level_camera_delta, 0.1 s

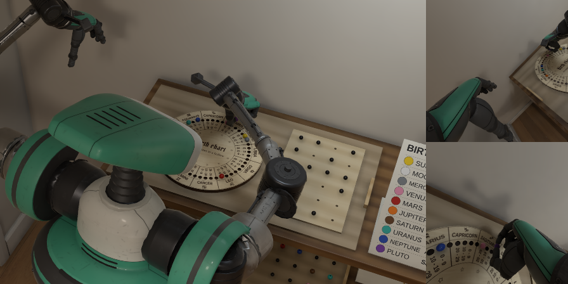R 138 1371 1408, -1 100 0, 58 1 81, 2, tips 18 34 106, 19 58 108, 6 44 66, -10 41 59, -21 41 54. L -262 1128 1394, -1 100 0, -53 0 -85, 96, tips 15 12 123, 21 -106 124, 4 -106 125, -13 -107 122, -28 -104 102. Base. Camera 1414, 4 72 69, 100 -5 0

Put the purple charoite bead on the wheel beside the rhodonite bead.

R491502502500499500498t500501499i500497499m500500500r500500500l500500500 L500500500 B500500500
